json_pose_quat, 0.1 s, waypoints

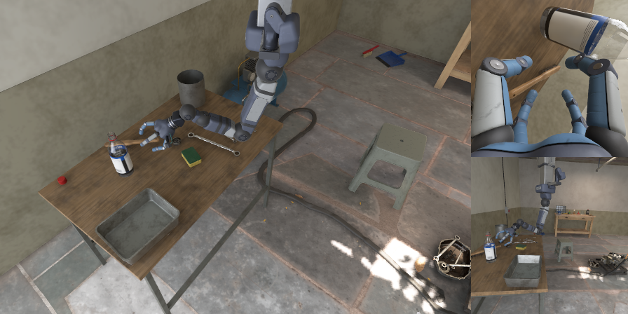R 113 -522 902, 17 -77 -61, -38 -62 68, 77, tips 0 -48 147, 45 0 147, 0 45 147, -45 0 147. Base. Camera 1064 21 1892, -67 -10 -73, -14 99 0
{"arm": {"position": [0.113, -0.522, 0.902], "rotation": [0.411, 0.886, -0.140, 0.162], "gripper": 0.077, "thumb": [0.000, -0.048, 0.147], "index": [0.045, 0.000, 0.147], "middle": [0.000, 0.045, 0.147], "ring": [-0.045, 0.000, 0.147]}, "base": [0.000, 0.000, 0.000]}

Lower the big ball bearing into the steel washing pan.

{"arm": {"position": [0.087, -0.509, 0.897], "rotation": [0.384, 0.902, -0.139, 0.138], "gripper": 0.063, "thumb": [0.000, -0.042, 0.146], "index": [0.038, 0.000, 0.146], "middle": [0.000, 0.039, 0.146], "ring": [-0.039, 0.000, 0.146]}}
